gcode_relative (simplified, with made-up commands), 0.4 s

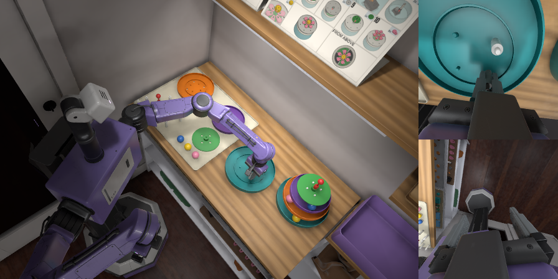R 368 -208 366, 0 0 -100, 0 -100 0, 94. L 608 326 44, -5 -11 -99, 88 -48 1, 15. Base. Camera 550 -382 1367, -13 52 -84, 93 36 8

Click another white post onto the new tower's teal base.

T2 G91 G1 X0.1 Y-0.1 Z10.0 A0.0 B0.0 C0.0 S0.0
